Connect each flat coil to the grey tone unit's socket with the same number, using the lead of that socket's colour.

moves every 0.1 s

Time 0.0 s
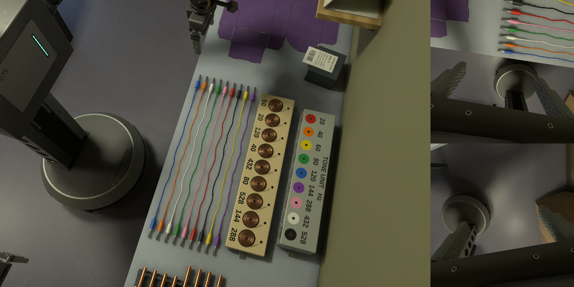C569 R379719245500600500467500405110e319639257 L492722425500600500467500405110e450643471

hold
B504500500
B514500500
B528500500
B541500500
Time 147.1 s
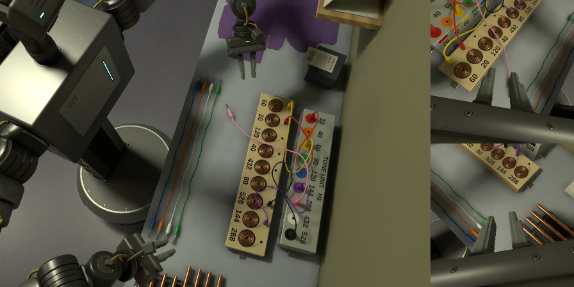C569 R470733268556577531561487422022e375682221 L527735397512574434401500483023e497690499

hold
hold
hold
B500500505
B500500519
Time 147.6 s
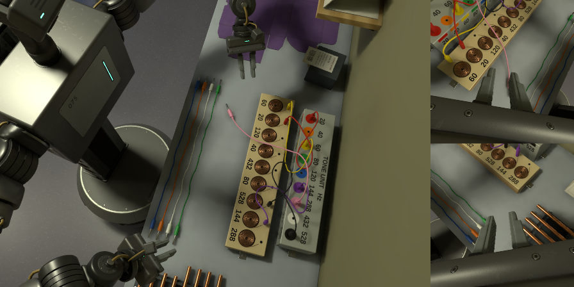C569 R471733268555577531562487423022e376682221 L526735398512574434402500482023e496690500

L501500501 B500500537
R501500501 L501500502 B500500549
L500500503 B500500550
R501499502 B500500540
R500500500 B500500522
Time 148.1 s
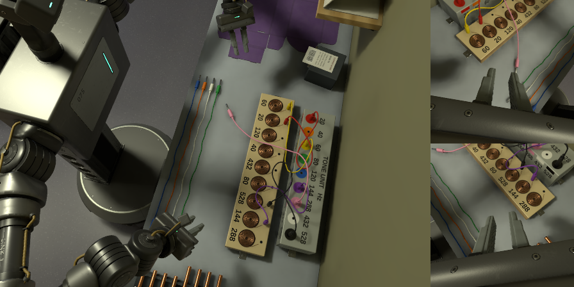C569 R488733283550577539573487433022e402682221 L522735420522574437406500467023e476690516

R499500498 L500499497
R498501497
hold
hold
hold
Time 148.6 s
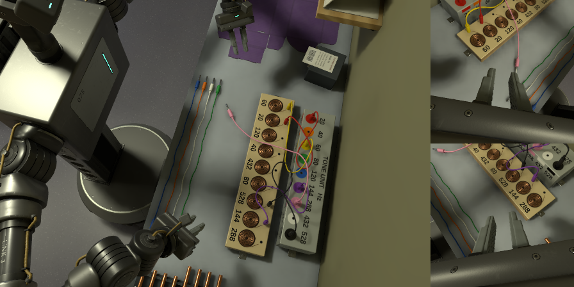C569 R489733284550577540574487434022e403682221 L522735421523574437406500466023e474690517

L500500500
R500500499
hold
hold
hold
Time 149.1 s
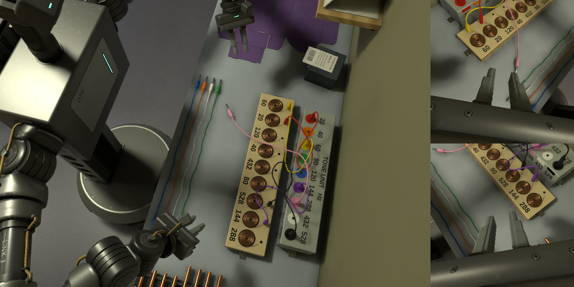C569 R489733284550577540574487434022e403682221 L522735420523574437406500466023e475690517

R508507526499493501504
R515514552498486503500
R520519567497482504500
R521519568498482504500e569493530
R520518568498481503500e568495536
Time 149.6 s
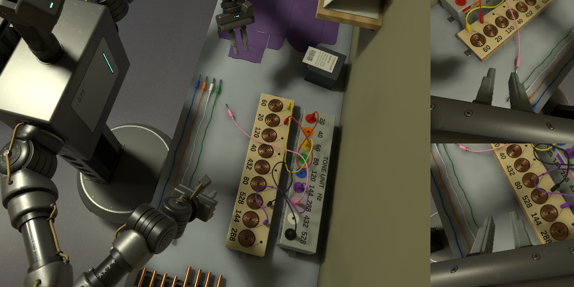C569 R497741310534581548588489454026e427680230 L522735421523574437406500466023e475690517

R518518566498481503500e565497541
R518518566498482503500
R519518566498482503500
R519518565498482503500
R519517565498482503500e550503563
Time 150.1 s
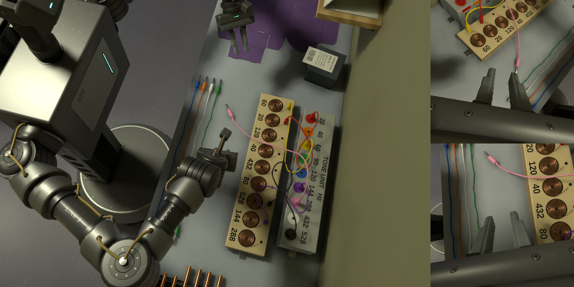C569 R507750343513584553599494485026e458680254 L522735421523574437406500466023e475690517

R519517565498482503500e545502567
R518518564497482502500
R517521564497483502500
R515524562498485502500
R510531560499488502500
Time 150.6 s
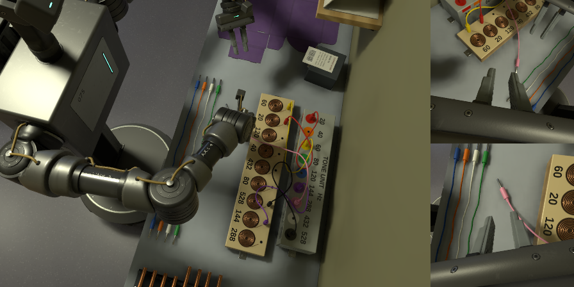C569 R515761375493586550599499515026e478684291 L522735421523574437406500466023e475690517

R505534553499491501500
R501524533
R500510513
R501502500500500500500
R500500498
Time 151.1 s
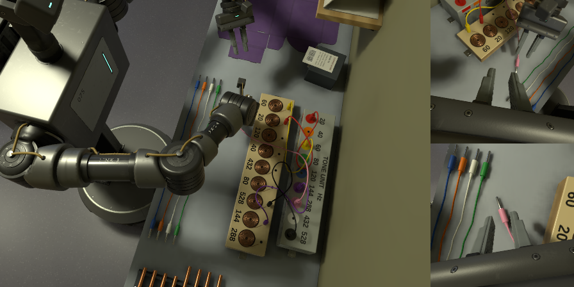C569 R516769387489587549598500521026e481690308 L522735420523574437406500466023e475690517

hold
hold
R499515504506502501500
R497528507512503502500e500533484
R497529506511502502500
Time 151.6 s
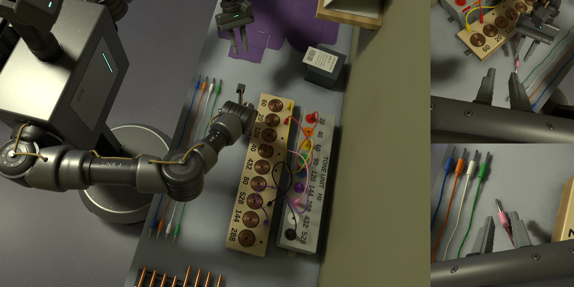C569 R515774389489583555598500520026e481697306 L522735421523574437406500466023e474690517

R499519503507501501500
R499513502
R499511501502501500500
R500512501
R501511499
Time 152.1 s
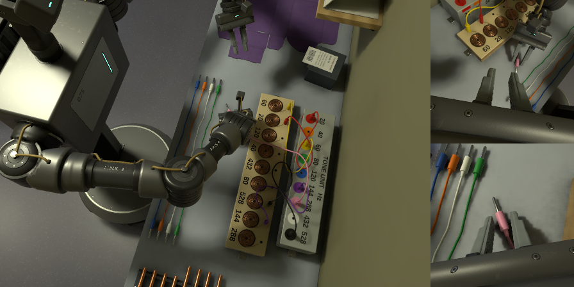C569 R515783390489578561598500518026e481705304 L522735421523574437406500466023e474690517

R500507499
hold
hold
R500502500499500500474
hold
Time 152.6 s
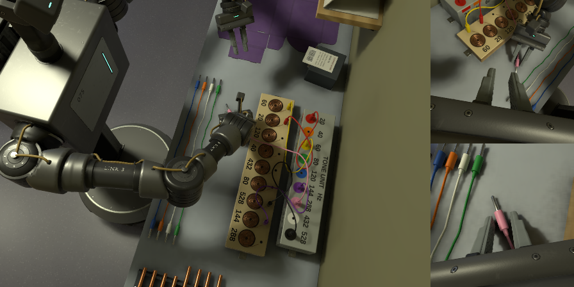C569 R515784390489578561598500518026e481706304 L522735421523574437406500466023e475690517

hold
hold
hold
hold
R501492499
R501474497499499499500
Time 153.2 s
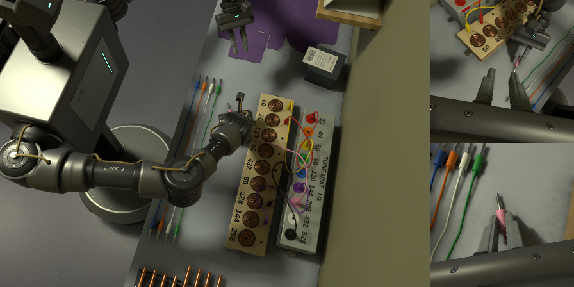C569 R515783389489579561598500518013e481705304 L522735421523574437406500466023e475690517

R502459487496497496500
R503455472492494492500
R506459456488490489500
R509465444484487486500
R511470437482486484500e488444485
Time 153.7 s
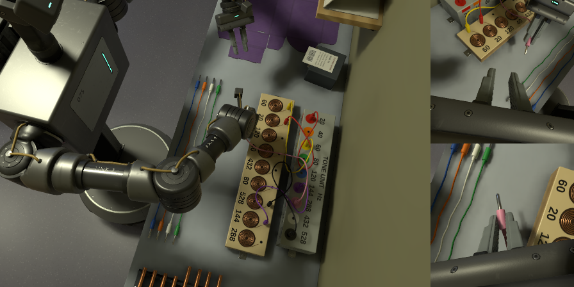C569 R517763374495588547594489531013e479684296 L522735421523574437406500466023e474690517

R511472435481486483500e484444485
R511473434481486483500
R511474434481486483500
R512476434481486482500
R513477434481486482500
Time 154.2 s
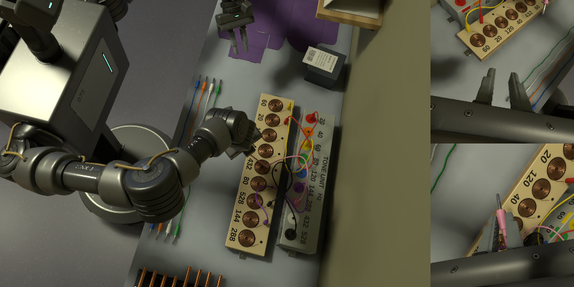C569 R523750341515597518578477558013e470660288 L522735421523574437406500466023e475690517

R513477435481486483500e478467484
R512478436481486483500
R512479437481486483500
R512481437481486483500e481496465
R513481436481486482500e481507457
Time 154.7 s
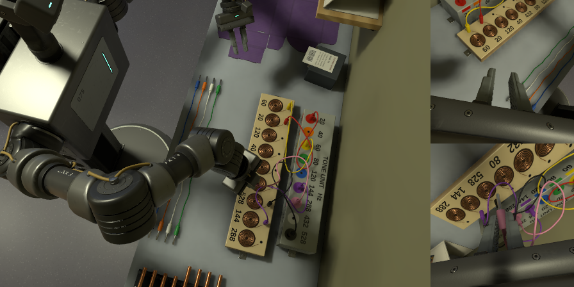C569 R529739309543590494554480582013e459649276 L522735421523574437406500466023e475690517

R513483436481487482500e480515452
R513488437481487482500e478516454
R512497439481486483500e477525451
R510513450484488486500e482536455
R507533465490492490500e491544465
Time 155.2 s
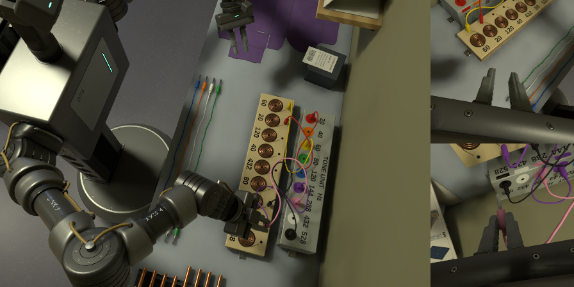C569 R535736279569570481529497596013e449660252 L522735421523574437406500466023e475690517

R504549482495496494500e500550476
R502556493e506549486
R500549499
R499535501
R499519501
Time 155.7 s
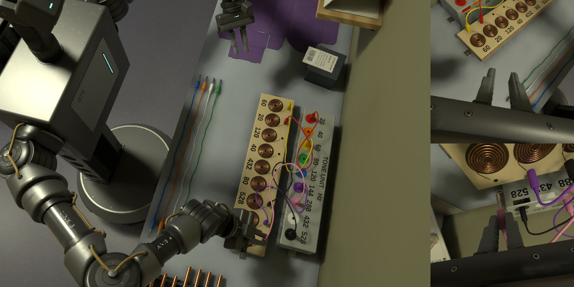C569 R536760274573565480526500597013e450680246 L522735421523574437406500466023e475690517

hold
hold
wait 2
R500500500
R500503500
R501507501499500500500
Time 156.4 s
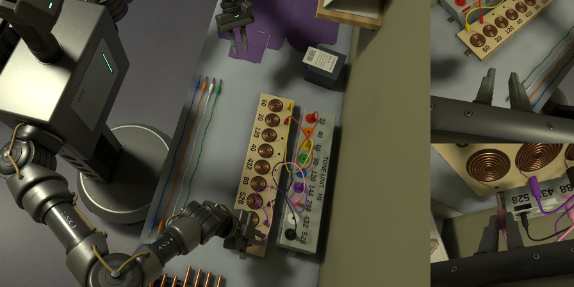C569 R536762274573565481526500597013e451682245 L522735421523574437406500466023e475690517

R501512501
R500514500
R500513499
hold
hold
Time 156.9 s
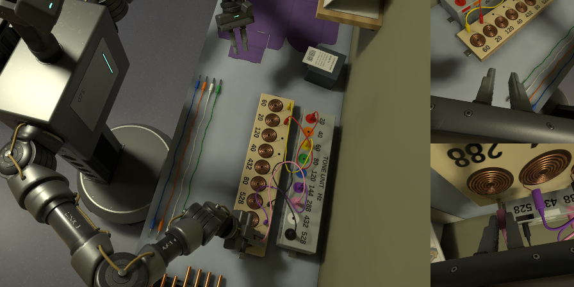C569 R536767274573565480526500597013e452685246 L522735421523574437406500466023e475690517

hold
R500508500e499509498
R499515500500500501500e499519496
R499514500
hold
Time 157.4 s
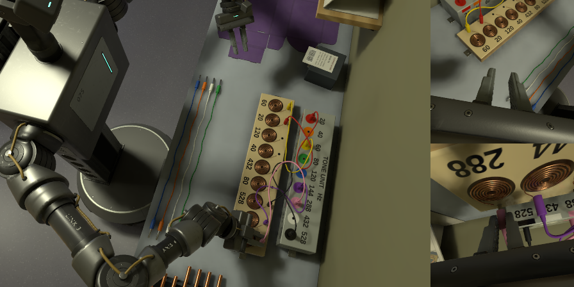C569 R536770274573565480526501596013e452690245 L522735421523574437406500466023e475690517

hold
R500513500
R500519500
R500518500501499502500
hold
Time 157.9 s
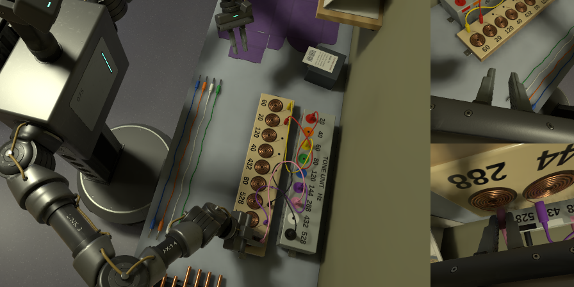C569 R536772274574564480526500597013e452692245 L522735421523574437406500466023e475690517

hold
hold
R500504500
R499499500500500502500
R499498500
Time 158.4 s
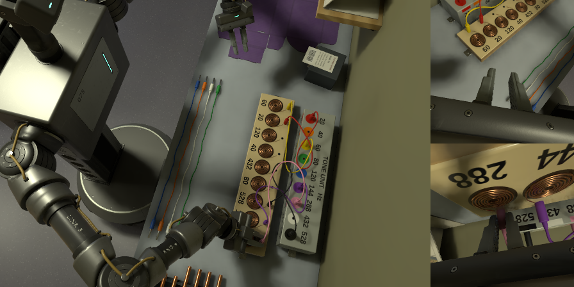C569 R536772274573565480526501597013e451692245 L522735421523574437406500466023e474690517

hold
R499498500500500500500
hold
hold
hold
R499498500500500500510
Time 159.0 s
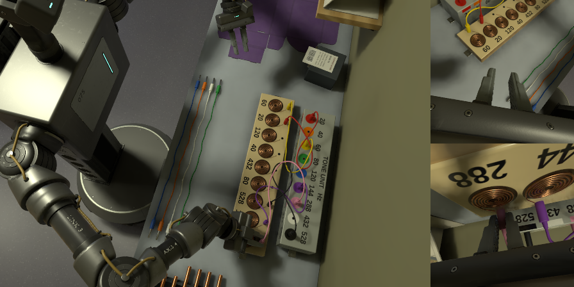C569 R536772274573565480526500597013e451691245 L522735421523574437406500466023e474690517

R499499500
hold
R498500501
R491489503
R483475505
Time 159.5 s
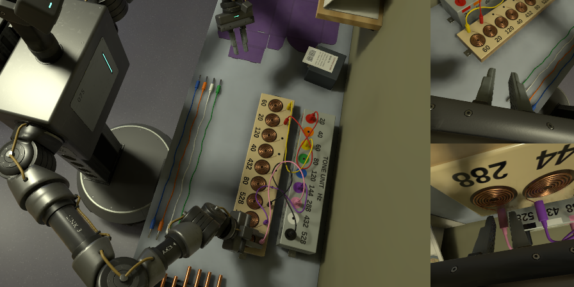C569 R535771275573565480526500597023e451690244 L522735420523574437406500466023e475690517

R479460506
R479451505501501500500e490463498
R479447504506505502500e489457501
R478449502511510503500e487459501
R479460501516515504500e487466501
